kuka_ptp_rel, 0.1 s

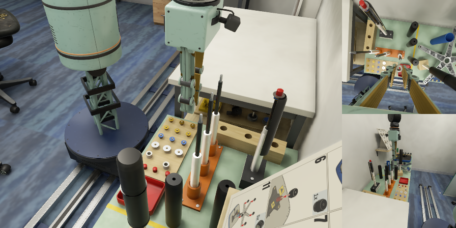R joints 87 45 105 0 30 -36, 74 -765 400, 0 0 -100, -78 -63 0, 23. Torso joints 218. Base. Camera -213 -1197 799, 36 67 -65, 88 -48 0

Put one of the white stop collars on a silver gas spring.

PTP_REL {A1 -0.31, A2 0.46, A3 -0.94, A4 -0.01, A5 0.50, A6 0.32}
GRIP(15.2)
